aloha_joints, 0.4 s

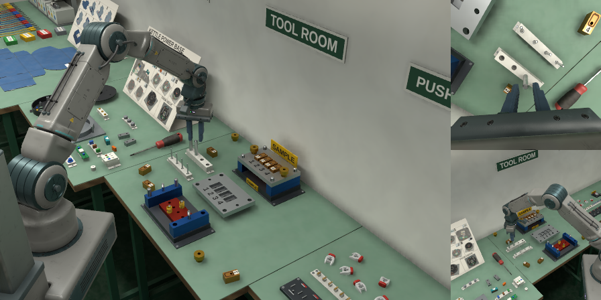R joints 16 46 -14 84 13 52 -33, 597 -247 92, 0 0 -100, 2 100 0, 25. Torso joints 511. Base. Camera -789 -605 943, 83 15 -53, 18 -98 0
[0.273, 0.796, -0.250, 1.464, 0.233, 0.910, -0.573, 0.22, 0.511, 0.000, 0.000, 0.000]

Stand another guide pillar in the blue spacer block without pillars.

[0.279, 0.821, -0.243, 1.471, 0.238, 0.878, -0.578, 0.22, 0.511, 0.000, 0.000, -0.001]
